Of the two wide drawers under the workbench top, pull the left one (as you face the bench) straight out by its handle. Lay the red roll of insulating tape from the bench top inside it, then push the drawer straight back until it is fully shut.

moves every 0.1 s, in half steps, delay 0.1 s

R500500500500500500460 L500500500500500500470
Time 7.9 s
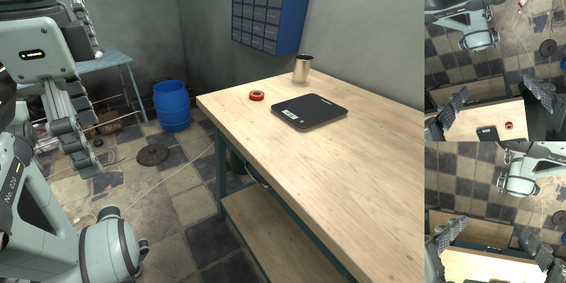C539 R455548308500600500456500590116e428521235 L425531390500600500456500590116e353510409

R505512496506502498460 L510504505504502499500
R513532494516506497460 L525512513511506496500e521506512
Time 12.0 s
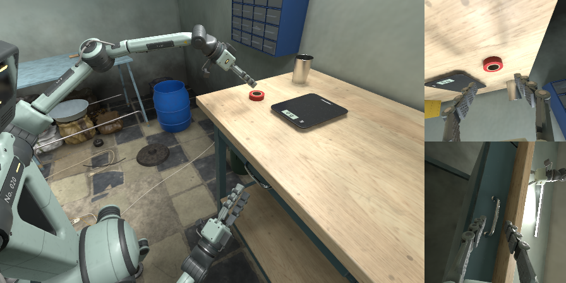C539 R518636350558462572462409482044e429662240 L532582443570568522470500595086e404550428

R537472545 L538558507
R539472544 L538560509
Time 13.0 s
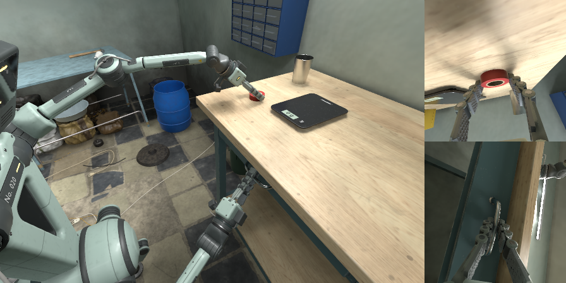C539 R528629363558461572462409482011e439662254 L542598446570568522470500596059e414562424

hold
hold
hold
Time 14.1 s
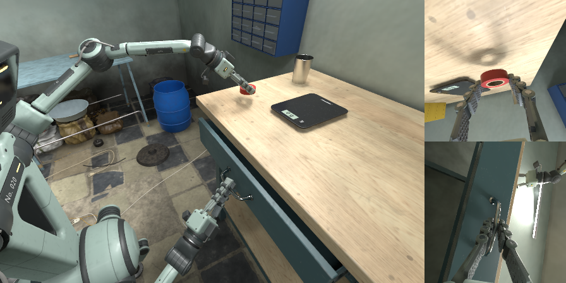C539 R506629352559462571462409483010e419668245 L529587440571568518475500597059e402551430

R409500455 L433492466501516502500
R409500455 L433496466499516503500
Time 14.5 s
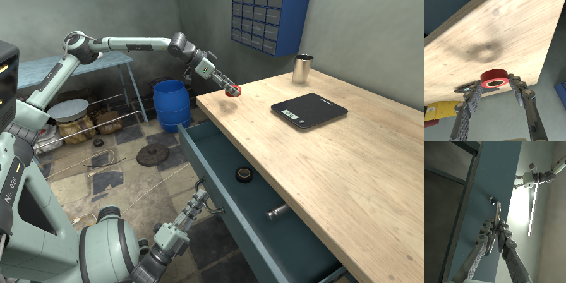C539 R485629342559462571462409483010e400666233 L514585433573568510486500599059e387547439

R409500455e431448433 L450500474499512503500
R409500457e434442437 L462500480501510502500
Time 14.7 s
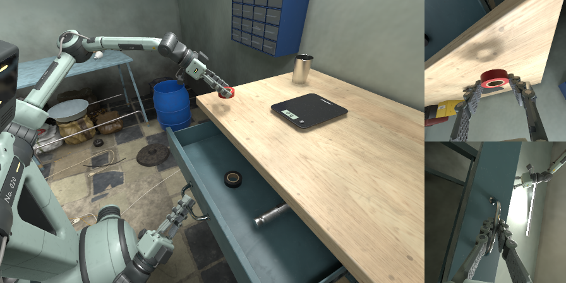C539 R475629337559462571462409483010e391661226 L508585430573568506492500600059e381546442

R419500460e446440441 L481500487
R429498468e459440450
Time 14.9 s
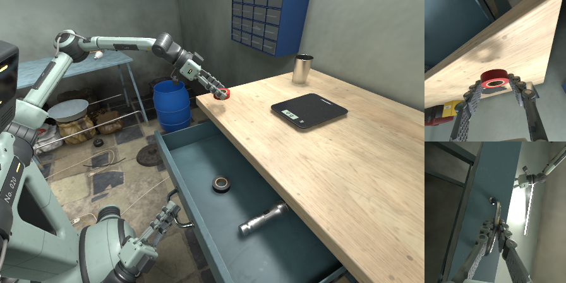C539 R465629332559462571462409483010e383655219 L504585428573568504495500600059e377546444

R446498475e481448458
R461498483e499458465
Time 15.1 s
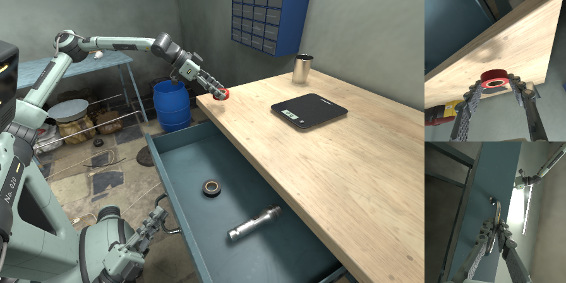C539 R458629329559462571462409483010e378648214 L504585427573568504495500600059e376546444

R479498492
hold
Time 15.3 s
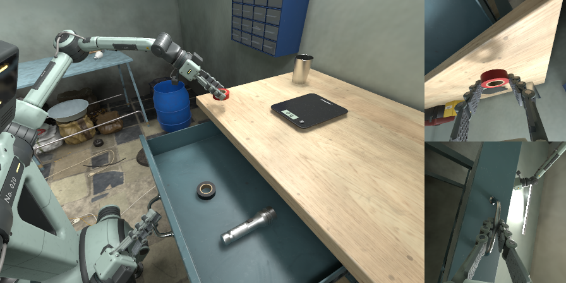C539 R454629327559462571462409483010e377643210 L504585427573568504495500600059e377546444

hold
L485500478500496500500
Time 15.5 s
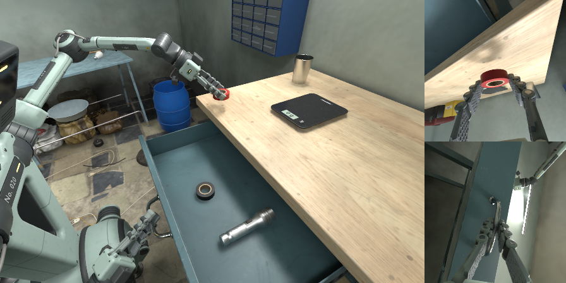C539 R454629327559462571462409483010e377643209 L504585427573568504495500600059e377546444

L469500449500492500500
L458500427500488500500e485458478
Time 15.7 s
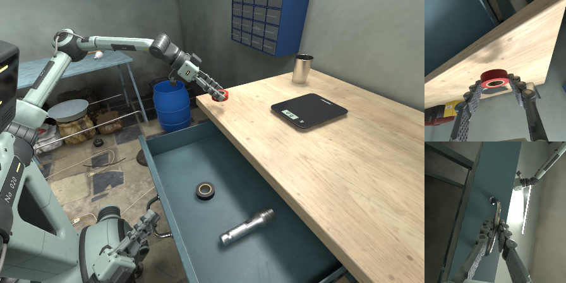C539 R454629327559462571462409483010e377642209 L502585424573568505493500600059e376545444

L454506414500486500500e490452468
L455514409501486502500e497454463
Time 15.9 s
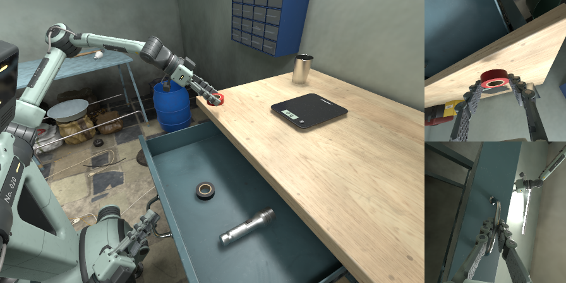C539 R454629327559462571462409483010e377642209 L498585415573568509488500599059e374541442

L458524411499486503500
L468542416498486501500
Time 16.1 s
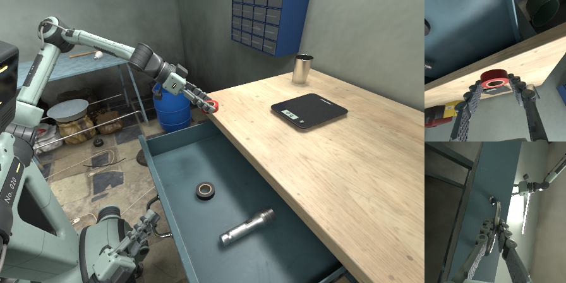C539 R454629327559462571462409483010e377643209 L493587405572568513482499598059e373536438

L481562426498486501500
L498582446498486501500
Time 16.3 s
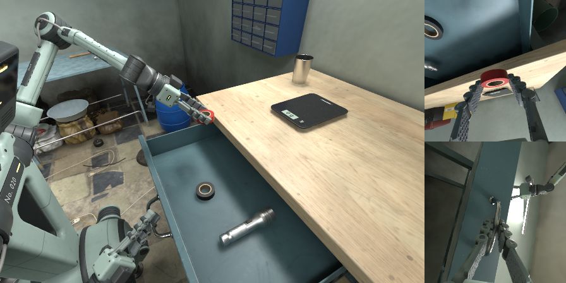C539 R454629327559462571462409483010e377643209 L489593396572568517477500597059e376532433

L513594467498488501500e568508468
L524598484e569524479
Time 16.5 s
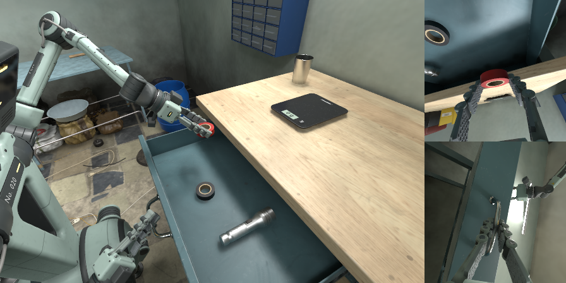C539 R454629327559462571462409483010e377643209 L490602391570568521472500596059e382531429

L530598495e564538491
L532596503e561552500
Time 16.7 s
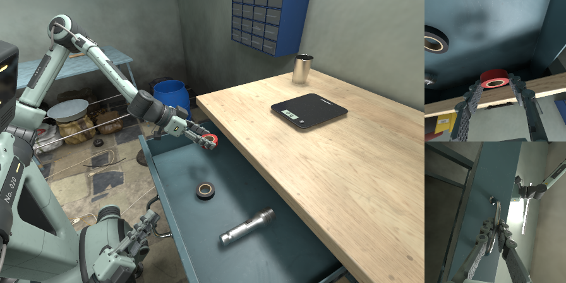C539 R454629327559462571462409483010e377643209 L493613390570568522470500595059e390534426

L533590506e554574519
L528574508e542570520
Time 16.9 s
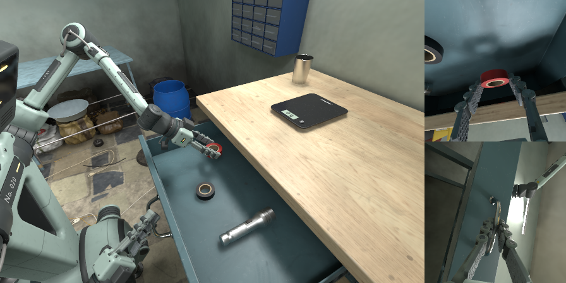C539 R454629327559462571462409483010e377642209 L497624390570568522470500596059e397539426

L521554508e528548510
L514534506
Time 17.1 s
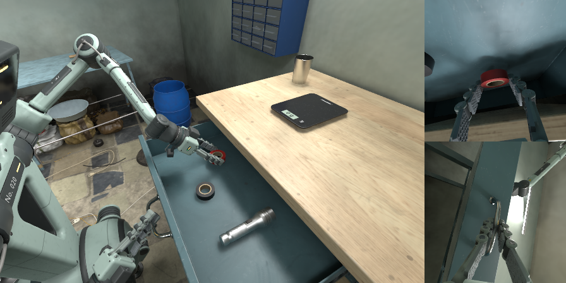C539 R454629327559462571462409483010e377642209 L500631391570568521470500596059e402547428

L510526505502500499519
hold
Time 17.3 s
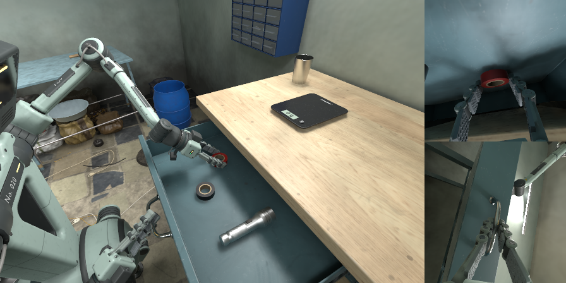C539 R454629327559462571462409483010e377643209 L501635391570568521470500596059e404550428

L503502501500500500500
hold
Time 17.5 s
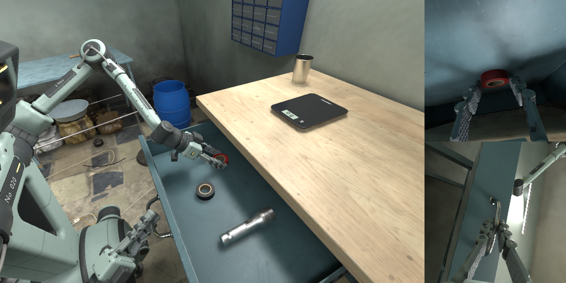C539 R454629327559462571462409483010e377643209 L501636391570568522470500596059e405551428

hold
hold
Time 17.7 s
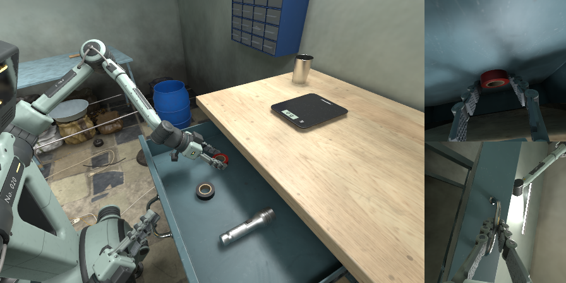C539 R454629327559462571462409483010e377643209 L502636391570568522470500596071e405551428

hold
hold
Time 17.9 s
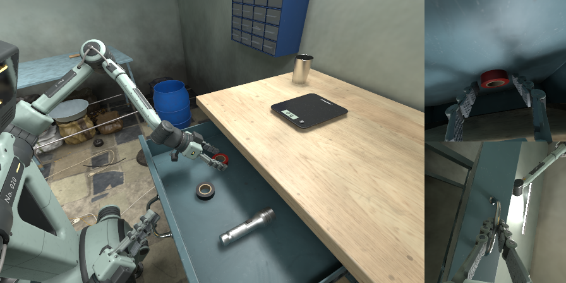C539 R454629327559462571462409483010e377643209 L502636391570568522470500596078e405551428

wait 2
L489474497
L477448493
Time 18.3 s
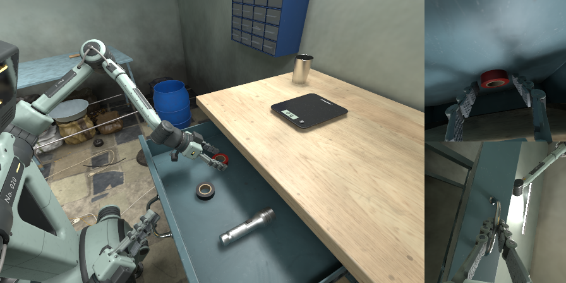C539 R454629327559462571462409483010e377643209 L501636391570568522470500596078e405551428

L470426491
L465418490
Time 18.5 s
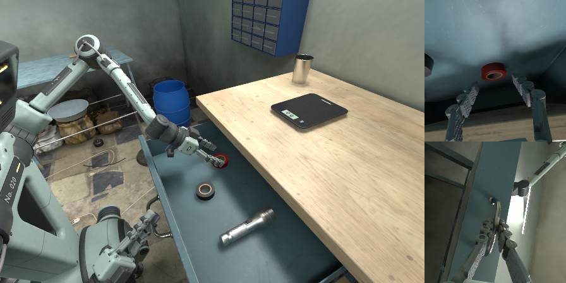C539 R454629327559462571462409483010e377643209 L498629390570568522471500596078e402548429

L463410488e451446496
R503498501 L464408486e448448495
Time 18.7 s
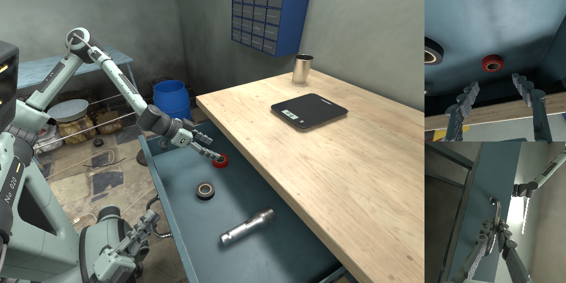C539 R454629327559462571462409483010e377643209 L494619389570568522471500596078e397543429

R516498510 L463410488e449456497
R535498518 L464414490e449462497
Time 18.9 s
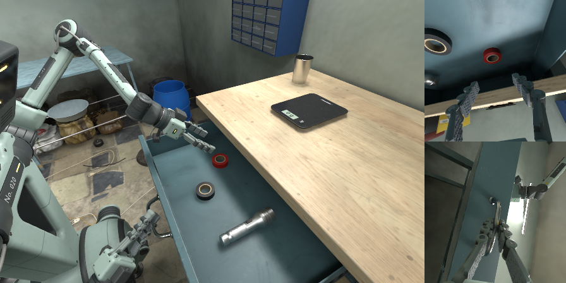C539 R454629327559462571462409483010e377643209 L490609388570568522471500596078e391537429

R559500530 L470424491e457468497
R577500539 L477440493e466478498
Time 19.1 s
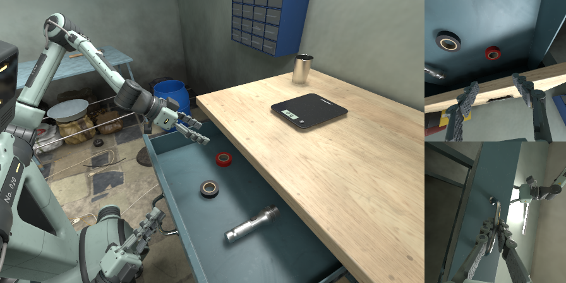C539 R459629329559462571462409483010e379646211 L486600387570568522470500596078e385533429

R590500545 L488466495e482488497
R594500546
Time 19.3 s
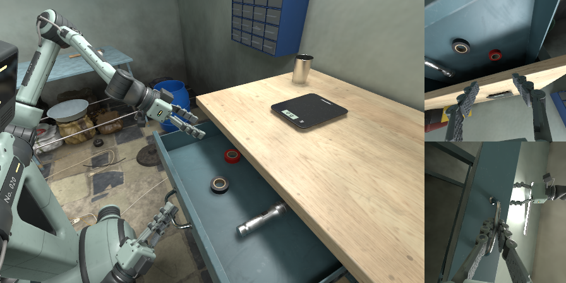C539 R468629334559462571462409483010e384653217 L484594386570568522471500596078e381530429

R596500548
R597500549
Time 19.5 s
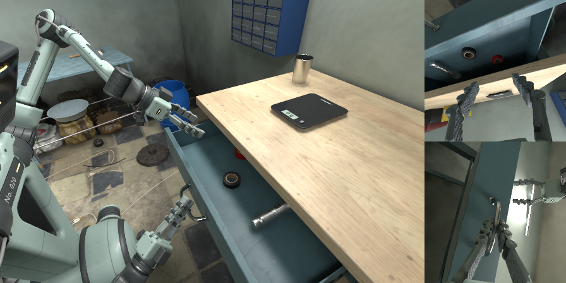C539 R479629339559461571462409482010e392660224 L484593386570568522470500596078e381530428

R599500549
R599500549
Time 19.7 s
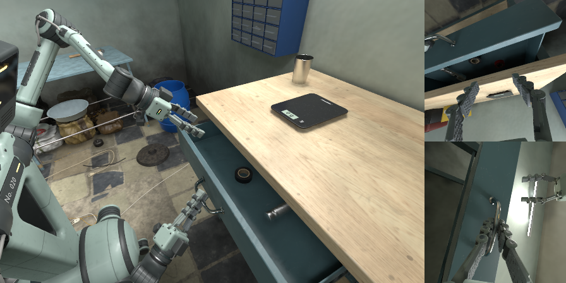C539 R490628344559461571462409482010e402665231 L484594386570568522470500596078e381530428

R598500547
R596500548
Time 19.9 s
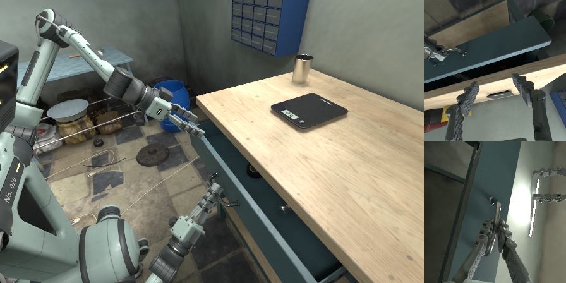C539 R501628350559461571462409482010e412667238 L484594386570568522470500595078e381530428

R594500546
R586500542
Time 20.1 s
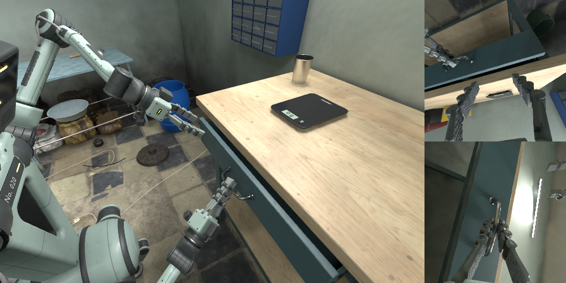C539 R512628355559461571462409482010e422666243 L484594386570568522470500595078e381530428

R571500534
R554500525 L498500501
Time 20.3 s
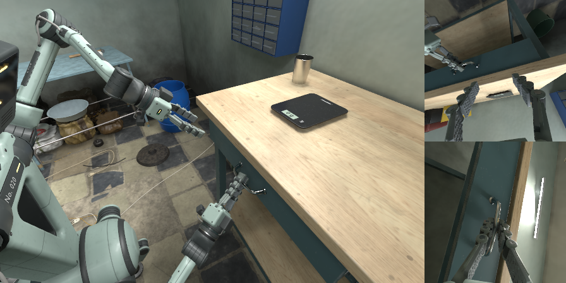C539 R521628359559461571462409482010e431664248 L484594386570568522470500595078e381530428

R539500519
R529500514501500502535
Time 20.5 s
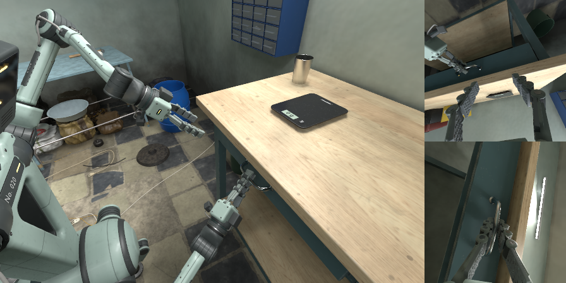C539 R526628362559461571462409482010e437662251 L484594386570568522470500596078e381530428

R515500508
R503500501
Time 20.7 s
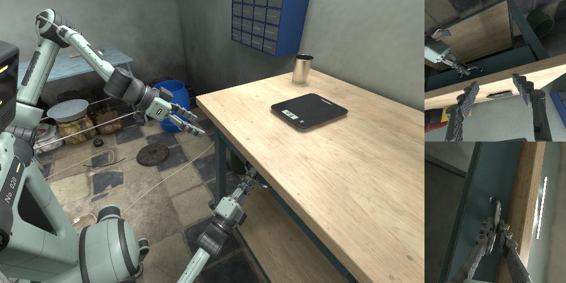C539 R529628363559462571462409482010e440661253 L484594386570568522470500596078e381530428

hold
hold
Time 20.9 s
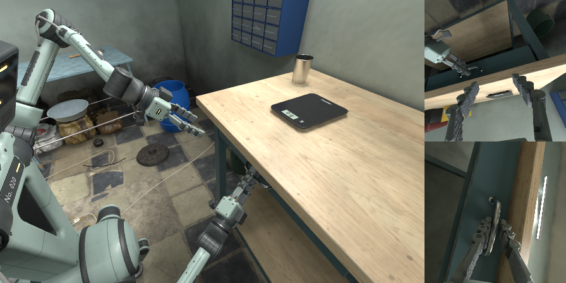C539 R529628363559462571462409482025e441661253 L484594386570568522470500596078e381530429

hold
hold
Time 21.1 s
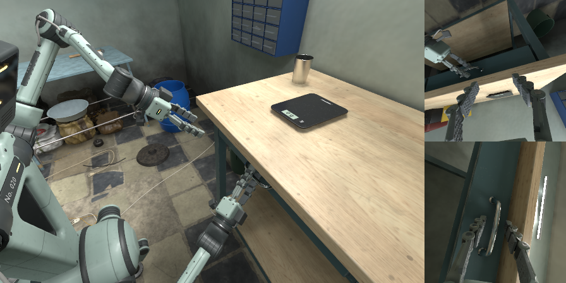C539 R529628363559462571462409482045e441661253 L484594386570568522470500596078e381530429

hold
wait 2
R486510481
